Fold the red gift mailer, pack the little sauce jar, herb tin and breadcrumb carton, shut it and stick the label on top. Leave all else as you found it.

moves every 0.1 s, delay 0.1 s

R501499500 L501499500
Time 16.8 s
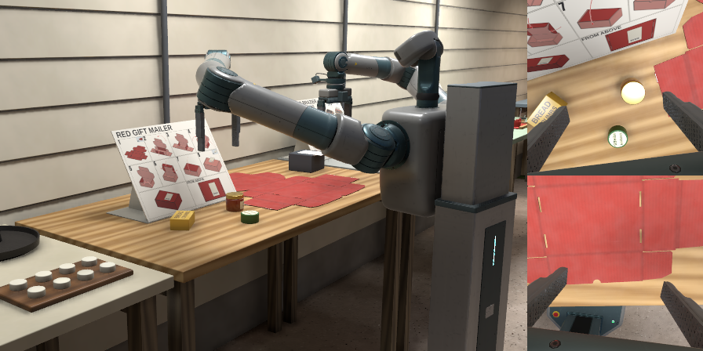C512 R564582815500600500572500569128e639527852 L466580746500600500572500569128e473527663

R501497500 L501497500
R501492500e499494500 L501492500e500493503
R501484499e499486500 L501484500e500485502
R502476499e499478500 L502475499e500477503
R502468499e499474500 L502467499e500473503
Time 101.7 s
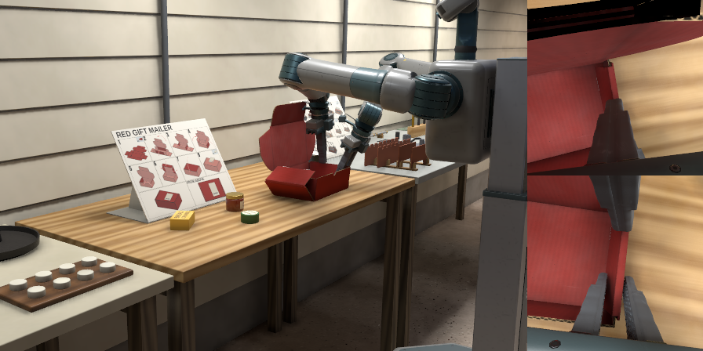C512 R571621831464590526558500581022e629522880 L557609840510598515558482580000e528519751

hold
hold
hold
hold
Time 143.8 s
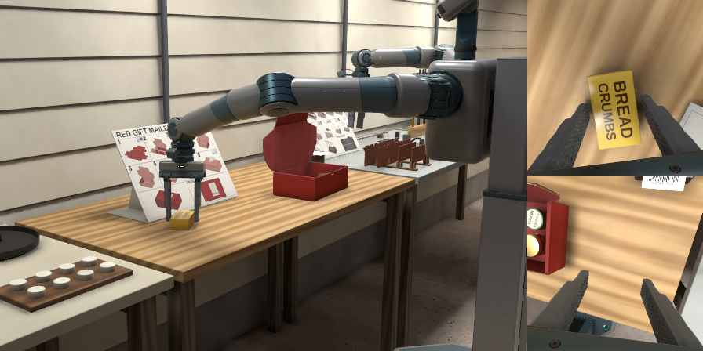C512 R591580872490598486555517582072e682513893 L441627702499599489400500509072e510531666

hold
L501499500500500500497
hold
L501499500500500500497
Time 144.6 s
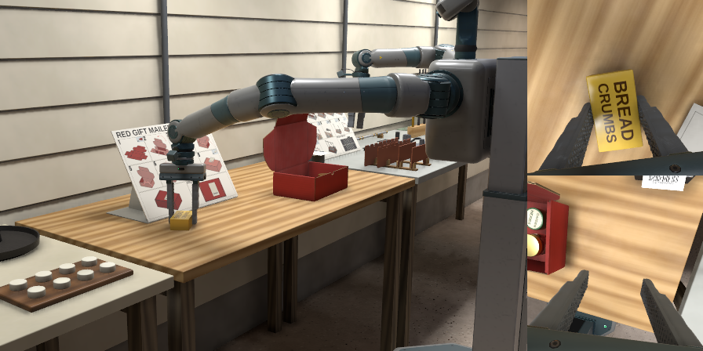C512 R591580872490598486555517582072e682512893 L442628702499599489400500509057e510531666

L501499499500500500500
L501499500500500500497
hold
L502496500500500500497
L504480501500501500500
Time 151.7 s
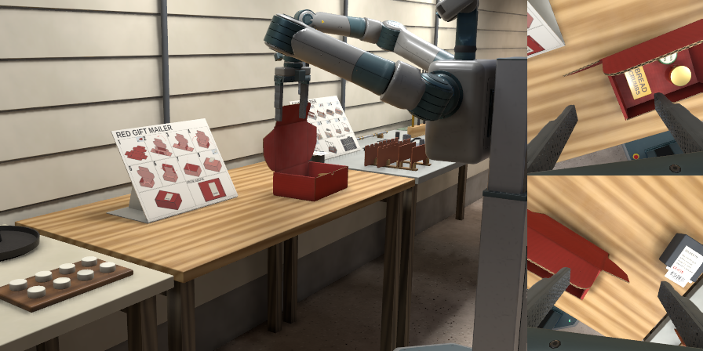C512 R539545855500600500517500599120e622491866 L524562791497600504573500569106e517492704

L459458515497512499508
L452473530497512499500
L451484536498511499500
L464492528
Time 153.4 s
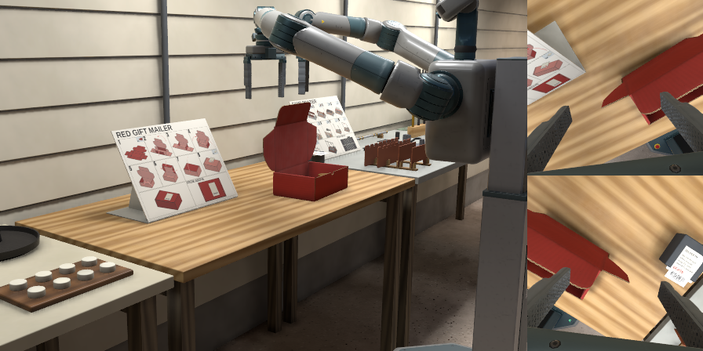C512 R539545855500600500517500599120e623491866 L502545801500600500585500553122e521491719

hold
hold
R504511497500499500500 L505511496e498503498
R508522494 L509521493
R512524492e507509510 L513523490
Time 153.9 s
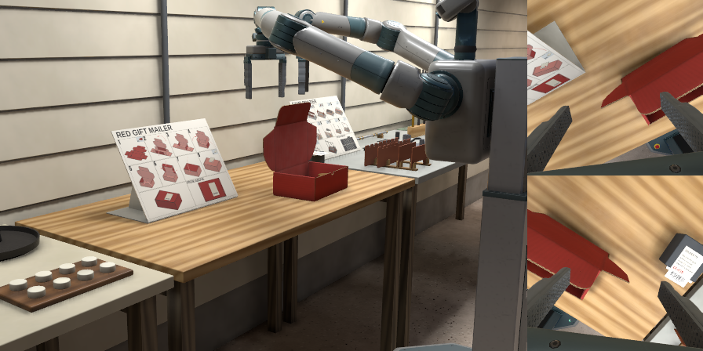C512 R539545855500600500517500599120e623491866 L503545801500600500585500553122e521491719

R514517490500499500500e509505509 L515517489
R516508489e510501507 L516509489
R517505488500499501500e510501507 L517506488
R515507489502496503500 L516507490502503503500
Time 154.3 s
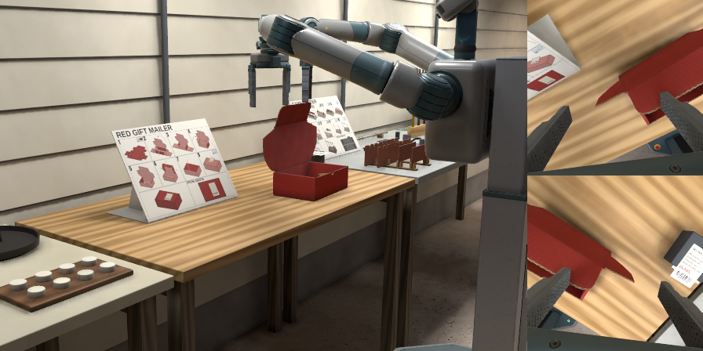C512 R542552853500600500516500599120e626493870 L506552799500600500585500553122e519492714

R512510490504493506500 L514510493504507506500
R511514490505492507500 L513514494505509508500
R511518490505492507500 L514518494505509508500
R511523490505492506500 L514523494504509507500
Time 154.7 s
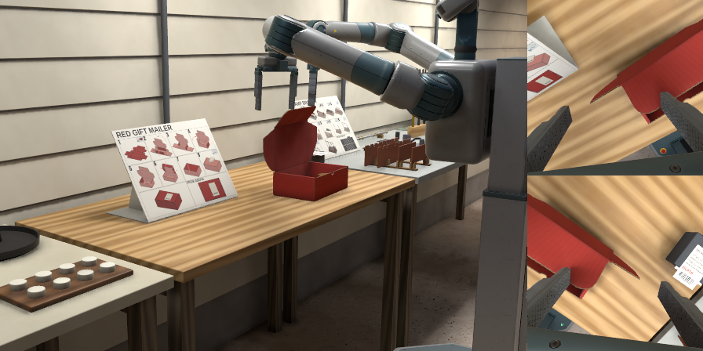C512 R546554850496600503511498599120e631493873 L511554796496600503587502550122e517492708

R509528491505491505500 L512528495503509506500
R505533494504491504500 L508533498501509505500
R501534497502491501500 L503534500500509502500
R496527500496493498500 L498527503499506495500
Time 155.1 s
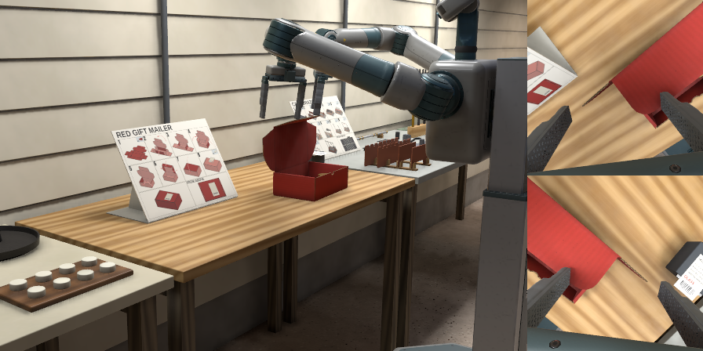C512 R549562847489599507502493600121e635496877 L515562795489599508591507541122e515495704

R492516503489496494500 L494516506499504487500e494520507
R490507505484498492500 L491507507499502482500
R490505506482499491500 L491504507499501480500
R492513505484499492500 L492513506499501483500
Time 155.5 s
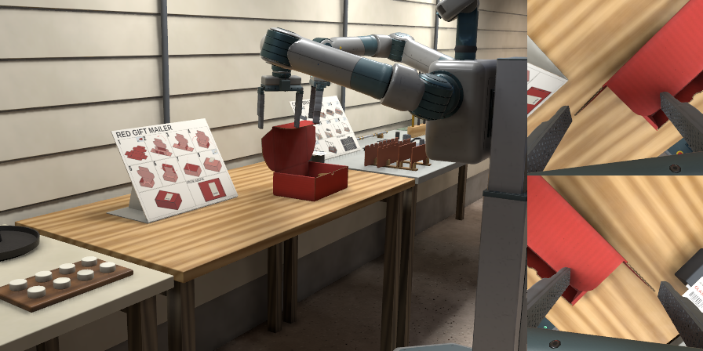C512 R547570847492600498495501600120e633503878 L514570796499600507594498534122e513502706

R493521504488499494500e484522497 L494521504499500486500
R496521502493500497500 L497520503499500492500
L499513501
hold
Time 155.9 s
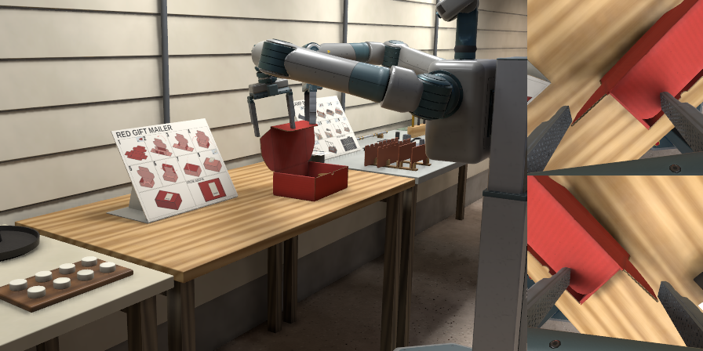C512 R545575849501598482494518598121e628509877 L511575798517598506592482534122e512509709

hold
L501500499
hold
hold
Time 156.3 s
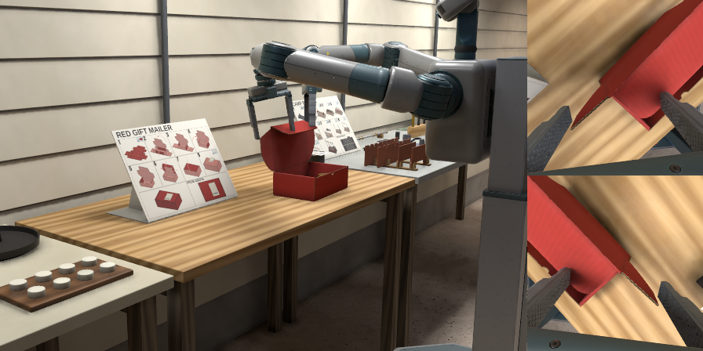C512 R545576849500598482495518598120e628510878 L511576798517598506592482534122e512510709

R503500499501509500500 L502500498500491500500
R506500497501518500485 L505499496500483501484
R511499493501524500500 L511499493500476501500
R514498488500526500476 L516499490500474500481e499492483
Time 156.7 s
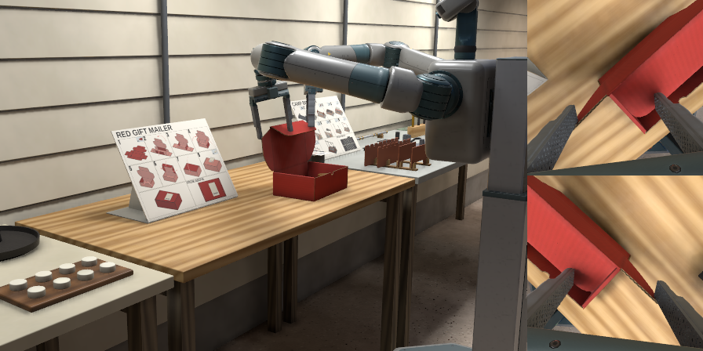C512 R545577848499598482505518598106e630510878 L512577798516598508588482543106e512510708

R516498485498524500500 L520499491501475498500
R514499482494522501478 L522499493504478495477
R513500480486517504500 L523500496509483489500
R511501479480513507475 L523500498514488484476
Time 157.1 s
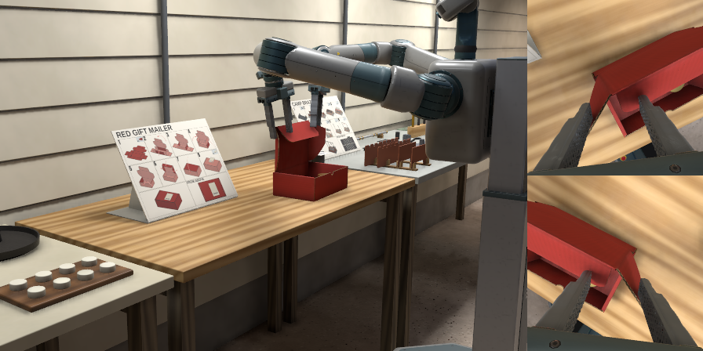C512 R550576844493598480530521593065e636508881 L518576795516598514574479564065e511507701

R509501482478506508500 L520501498515495482500
R508501485479500508496e524528515 L517501498515500483496
R507501487481495507500 L515501498514505485500
R508503488483492506496 L515502497512508487496
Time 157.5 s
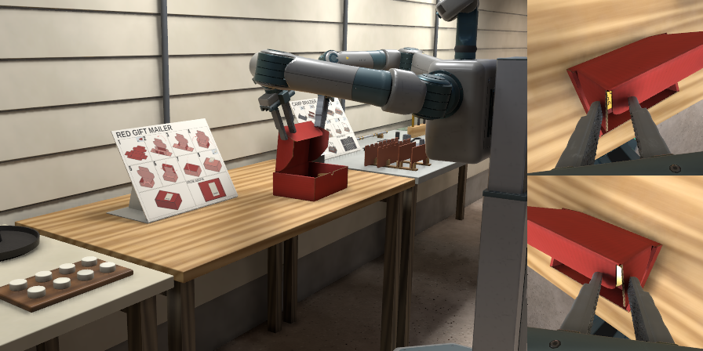C512 R553577839484591462534541585036e646515887 L523577795529591529565459564037e509515690

R515508486491485503500 L520509492506515493500
R523516483500478501503 L526516486500522500500e499509509
R528524480508474499500 L531524482496525507500e499504517
R529530479512476499500 L531530482495524511505e500500517
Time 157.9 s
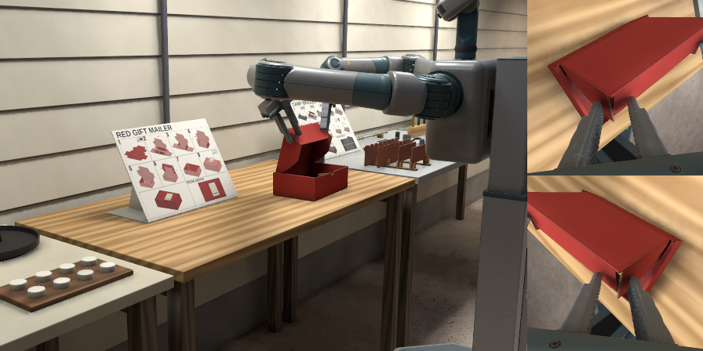C512 R558580834489586450518552584036e649522889 L529579791542586530570449550034e508522686

R527534481516482502500 L529535483497518515500
R524539483518488506500 L525539485499512518500
R519539485519492507500 L521539487499508520500
R515539487519495507500e493496497 L518539490499506520500
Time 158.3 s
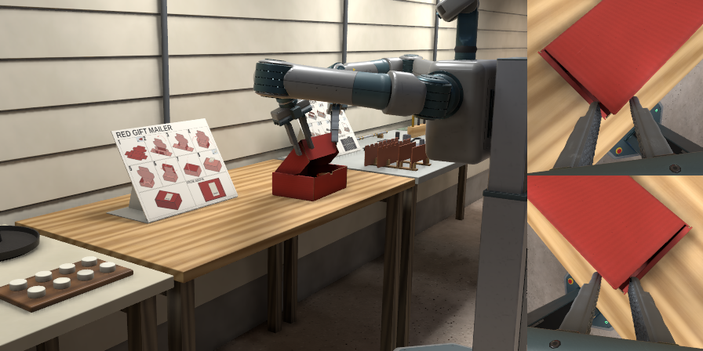C512 R567591829495593464501536593037e647522889 L538590785531593519585464538039e508521688

R511536490517496505500 L514536493499505518500
R508533492514496505503 L511533495499505515500
R506528494513495504500 L508529497498505513500
R504526496513495503500 L505526498497505513503e501499523
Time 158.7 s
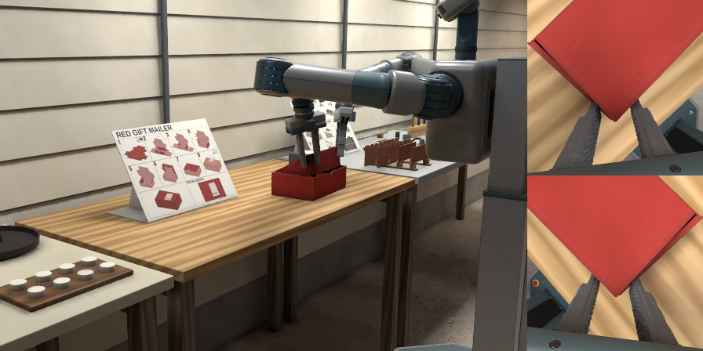C512 R570601827491598480496519598040e645521888 L541601783515598516592480534040e508521692

R504522497513499501500 L504522498496501513500
R504519498513504501500 L503519498496496513500
R502512498510505501500 L503512498498495510500
R501506499 L502506499
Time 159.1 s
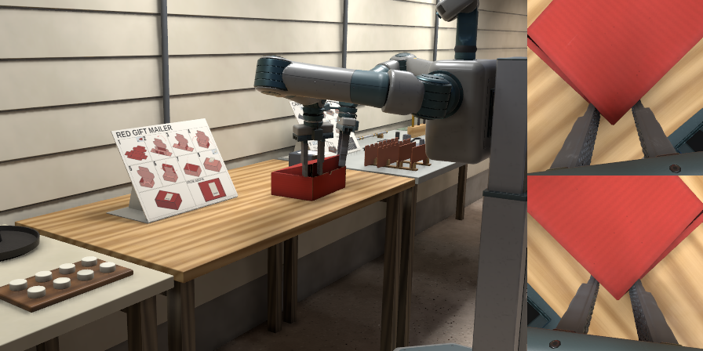C512 R572609826489599496495504600040e640521886 L543609782499599511594497534043e508520699

hold
R501504499 L502503499499500500497
hold
hold
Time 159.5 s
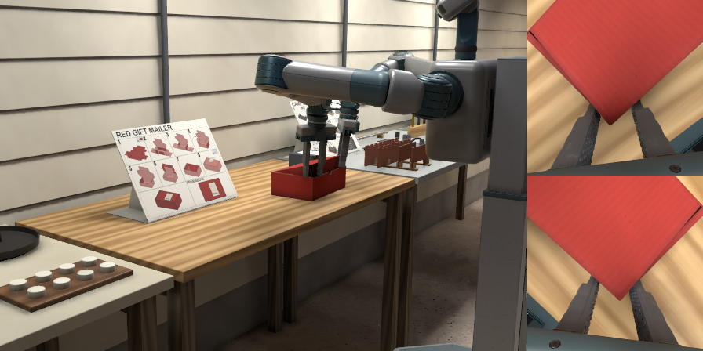C512 R572609826488599500497499600040e637520884 L543609782495599511593501536042e509519702

hold
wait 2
L502498499500500499519
L502490499
L500469500
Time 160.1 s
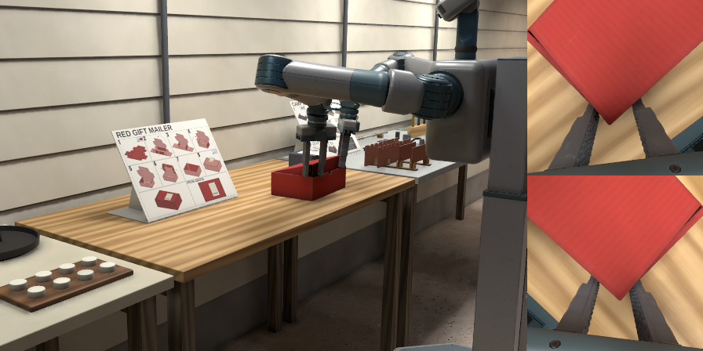C512 R572609826488599500497499600040e637520884 L543609782495599511593501536061e509519702

L499446500
L500430500e508457491
L499428501499500500500
L493446510496500499500
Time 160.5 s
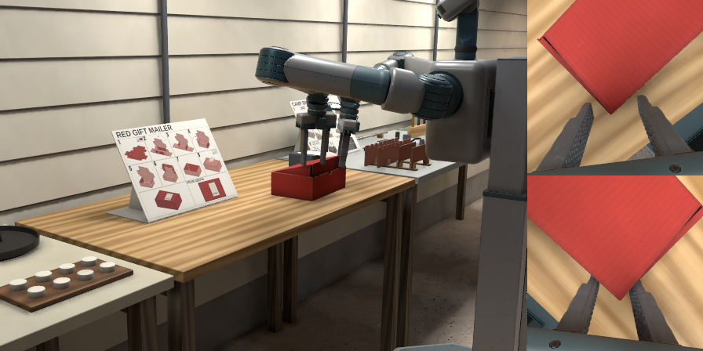C512 R572609826488599500497499600040e637520884 L543596782496599511593500536061e510512700

L486468520494500497500
L480486528491501496500
L478497530491500496460
L486513521493500498460
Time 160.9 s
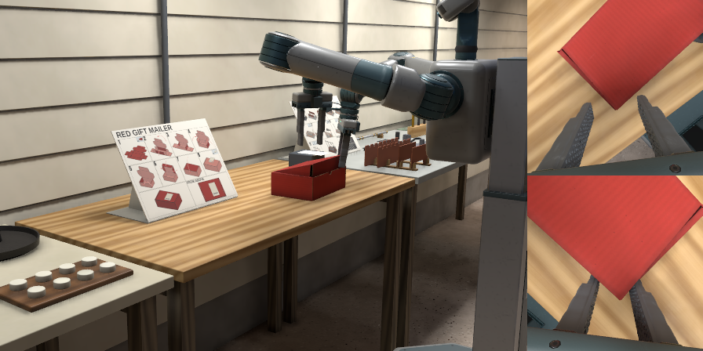C512 R572609826488599500497499600041e637520884 L539583787498600506593500536061e512504704

L497530508497500499460e499517518
L507542496499500500480e496521507
R501501499499500500504 L513545491e495522502
R501486499 L514543491
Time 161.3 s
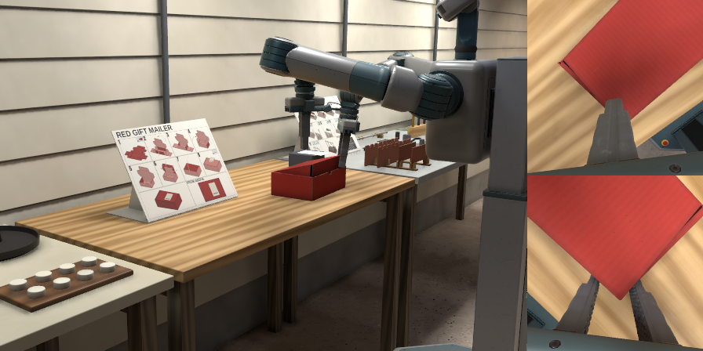C512 R572609826488599500497500600041e637520884 L536590792501600499593500536000e513508711

R500468501499501500514 L511540492
R499449505499504501500e512471500 L508537495
R500443511498509502500e519470502 L505533496
R500457523496519505500e532481509 L504527497
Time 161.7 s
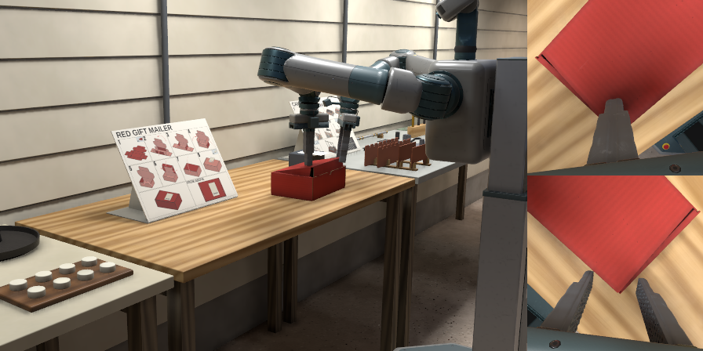C512 R572604826488599499497501600059e639516885 L540601789500600500593500536000e511515712

R500476536494528508497e543497515 L502520498
R500494545492535510500e549510518
R499502549491538511500 L501503499
R499505549491539511500 L499482497500499500500
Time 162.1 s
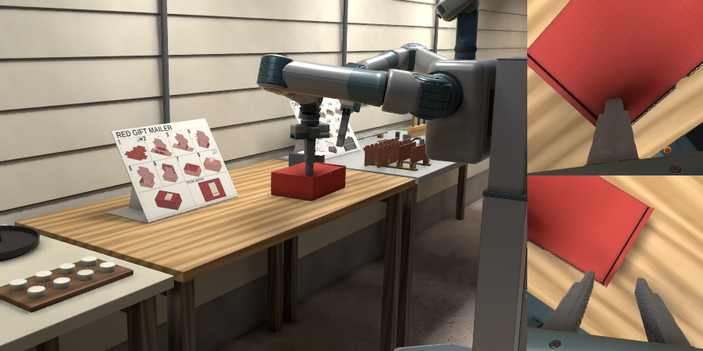C512 R571591836480598497523507597056e651512888 L540610789500600500593500536000e511519713

R499506549491540511496 L496462493500498499515
R499505549491540511500 L485451482502492498500
R500505549491540511500 L474454469503487497521e496479450
R499505549492539512500 L464464457503482496500e495487435
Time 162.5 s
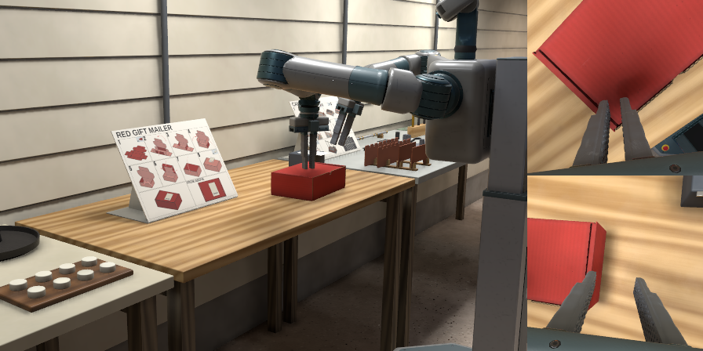C512 R571593850470595498557520580052e666518893 L540604788501600500593499538015e511515709

R498506548492539512496 L459471451503480495514e497492430
R498506548492539511500 L457475449504479495500e500498429
R498505549491539511500 L457476449504478495514e503501430
R499505549491540511500 L457477450504478495500e506503433
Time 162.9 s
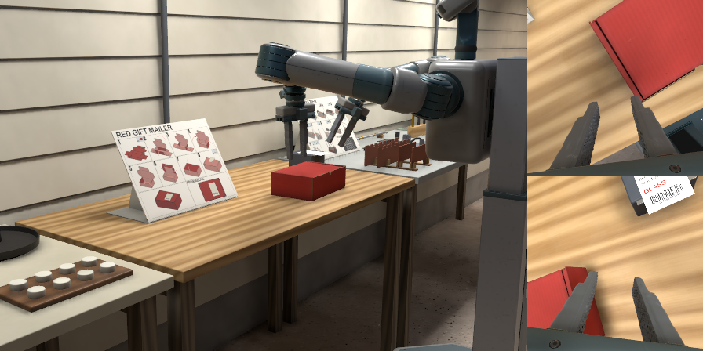C512 R570595866458591505581535547048e677524895 L529592775505600504584494554044e510511687

R499505549491540512496 L457476449503478495514e509503437
R499506549491540512500 L457476449503478495500e512502440
R499506550492539512500 L459477452503480496500
R499506549492539511500 L470484465502485497500
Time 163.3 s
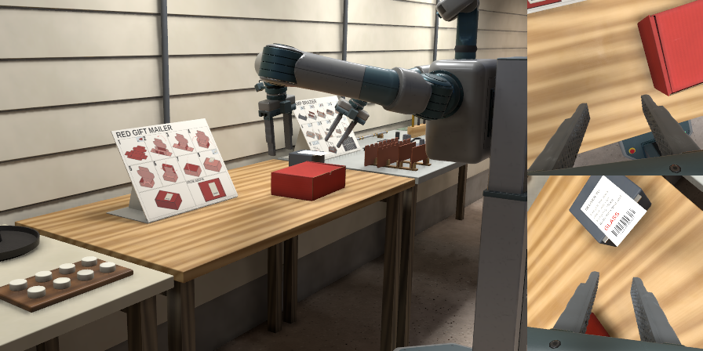C512 R569597882452586515588548504044e683528895 L515585759508599510568487572071e512512665

R499505547492537511500e497510500 L484491480
R500504534494528508500
R501502520497516505497
hold
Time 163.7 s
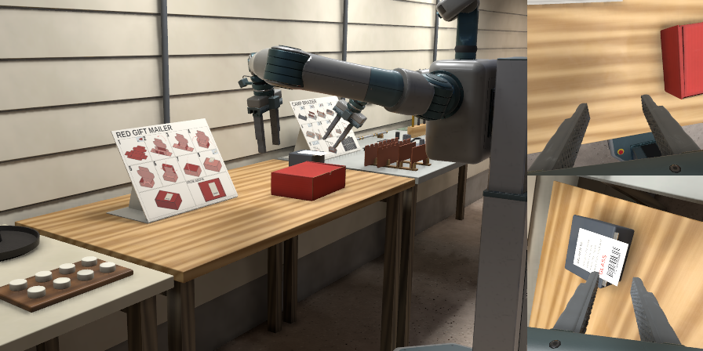C512 R568599898451582529572557461044e684532895 L505580748510598515555482582071e515513655

hold
hold
hold
hold
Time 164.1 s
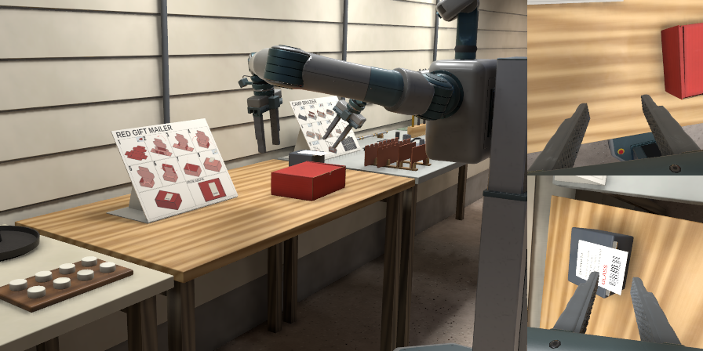C512 R569600900451582531569558456041e684532895 L506580748510598514555483582071e515512655

hold
hold
R492515503
R484529507
R480538510
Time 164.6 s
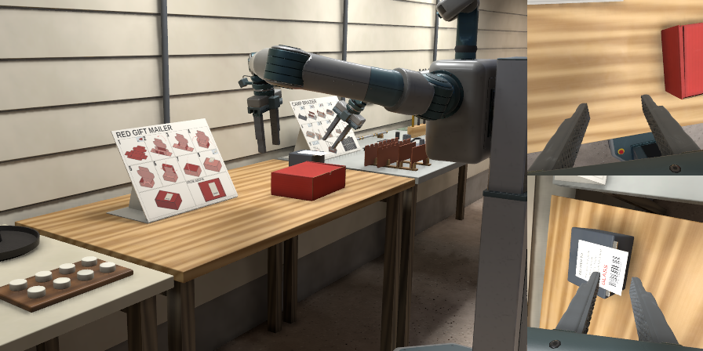C512 R568600901451582531569558457041e684532895 L506580748510599514555483582071e515512655

R481533510
R488518507500500500500
R494503503500500500486
R499492501
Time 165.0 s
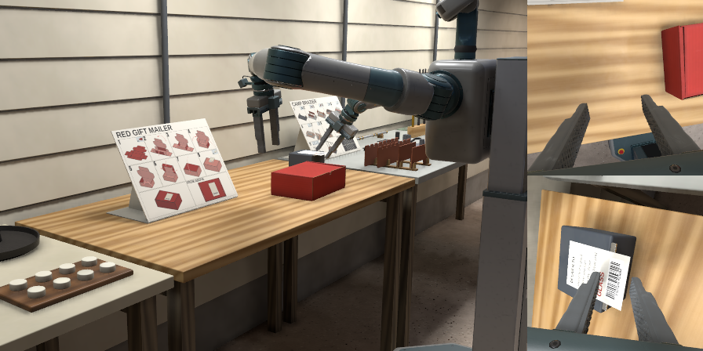C512 R562612904452582531569557456039e677537895 L505580749510599514555483582071e515512655

R500487500500500500490
R500488500
R499490500500500500492
R498492501
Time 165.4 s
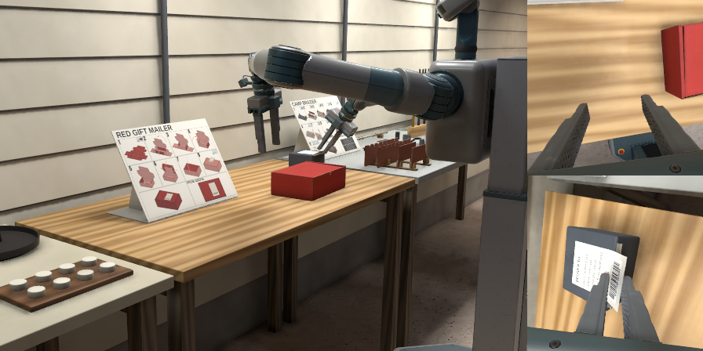C512 R561609904452582531569557456017e677536895 L506580748510599514555483582071e515512655

R498493501
hold
hold
hold
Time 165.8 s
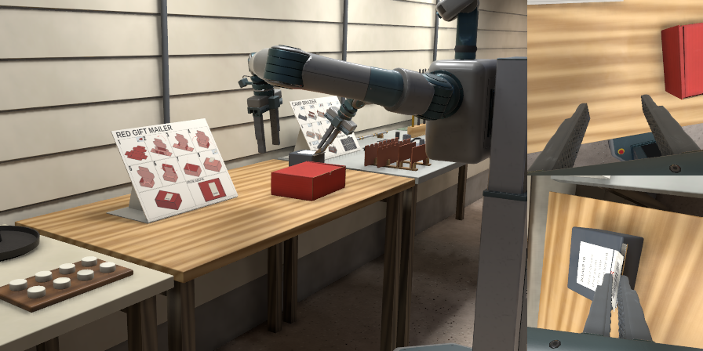C512 R561607905452582531569557456008e676536895 L505580748510599514555483582071e515512655

R500499499500500500491
hold
hold
hold
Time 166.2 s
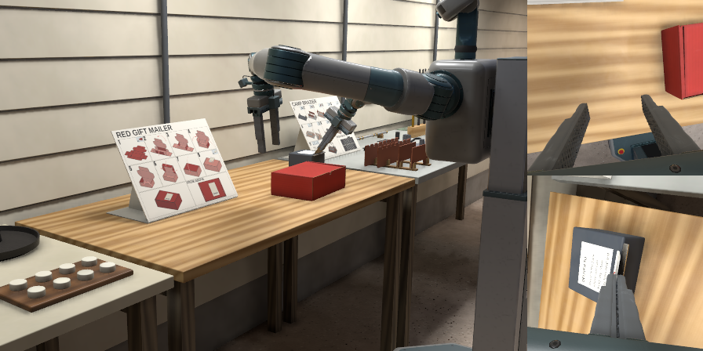C512 R560607905452582531569557456000e676536895 L505580748510599514555483582071e515512655

hold
hold
hold
hold
R501498499
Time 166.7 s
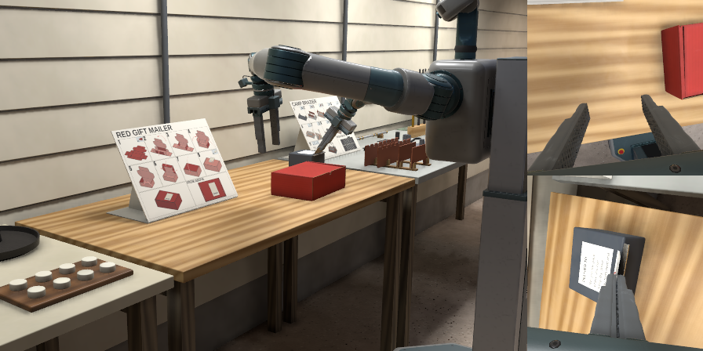C512 R560606905451582531569558456000e676536895 L505580748510599514555483582071e515512655

R499490500e496493500
R497480502e495489500 Le499499504
R493471504e491484499
R490467506
R486464509
